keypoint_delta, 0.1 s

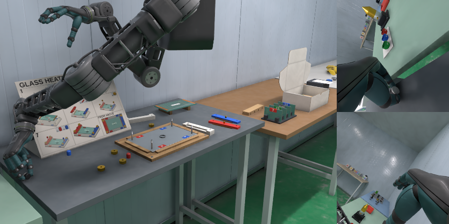R -370 97 1155, -42 70 -57, -40 -71 -58, 96, tips 15 -12 123, 21 106 124, 4 106 125, -13 107 122. L -464 531 966, 41 89 -21, 46 0 89, 6, tips 15 -31 124, 16 -61 125, 6 -43 72, -10 -40 63. Base. Camera 546, 0 31 95, 100 0 0

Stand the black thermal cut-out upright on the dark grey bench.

R500500500 L500500500497501495503501506t501488497i502509497m500500497r500500497 B500500500
